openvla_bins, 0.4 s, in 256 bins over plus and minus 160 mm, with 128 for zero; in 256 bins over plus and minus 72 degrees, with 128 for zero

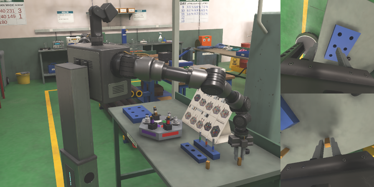R 509 329 1406, 2 96 27, 99 -5 11, 23. L -158 -49 2102, 2 96 27, 91 -13 39, 58. Base. Camera 751, -2 -96 -27

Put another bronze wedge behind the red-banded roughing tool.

128 123 127 128 128 128 0 128 128 128 128 128 128 133 128 128 128
